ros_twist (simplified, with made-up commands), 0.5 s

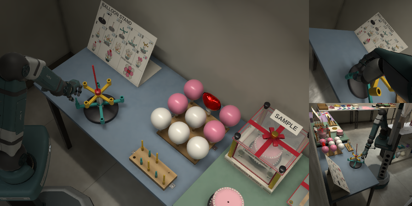R 202 439 144, -3 -2 -100, 37 93 -3, 23, tips 16 28 124, 21 66 125, 4 66 125. Base. Camera 574 -633 1597, 1 58 -82, 100 -1 1

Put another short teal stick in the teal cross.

twist: {linear: {x: 0.006, y: -0.006, z: 0.039}, angular: {x: 0.00, y: 0.00, z: -0.02}}
gripper: {position: 0.022}
thumb: {thumb_x: 0.000, thumb_y: 0.000, thumb_z: 0.000}
index: {index_x: 0.000, index_y: 0.000, index_z: 0.000}
middle: {middle_x: 0.000, middle_y: 0.000, middle_z: 0.000}
cmd_vel: {linear: {x: 0.000, y: 0.000}, angular: {z: 0.000}}
